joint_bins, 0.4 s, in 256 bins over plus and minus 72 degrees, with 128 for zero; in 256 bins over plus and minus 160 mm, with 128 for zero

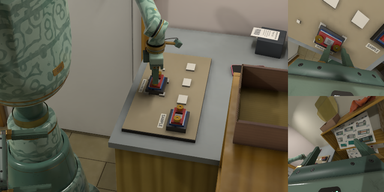R joints -24 48 40 106 -71 62 -61, 407 -446 384, 80 60 -10, 52 -76 -37, 110. L joints 38 60 -69 108 81 -86 -79, 349 310 83, 1 0 -100, 46 -89 0, 34. Torso joints 452. Base. Camera 860 -967 1071, -31 72 -62, 92 40 1

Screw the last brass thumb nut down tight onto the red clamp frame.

128 128 128 128 128 128 128 255 135 134 128 149 138 113 147 79 128 128 128 128
